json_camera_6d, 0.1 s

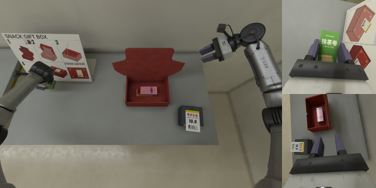R 300 -183 577, -74 25 62, 0 -93 37, 34. L -588 -63 722, -61 29 74, 4 -92 39, 54. Head 0 69. Camera 752, 0 -36 -93
{"right": {"position": [0.300, -0.183, 0.577], "rotation": [-0.669, -0.270, -0.692, -0.002, -0.931, 0.365], "gripper": 0.034}, "left": {"position": [-0.588, -0.063, 0.722], "rotation": [-0.793, -0.265, -0.548, 0.038, -0.920, 0.389], "gripper": 0.054}, "head": [0.001, 1.200]}

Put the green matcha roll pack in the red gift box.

{"right": {"position": [0.300, -0.183, 0.577], "rotation": [-0.669, -0.270, -0.692, -0.002, -0.931, 0.365], "gripper": 0.034}, "left": {"position": [-0.556, -0.080, 0.715], "rotation": [-0.800, -0.376, -0.466, 0.199, -0.901, 0.386], "gripper": 0.048}, "head": [-0.001, 1.200]}
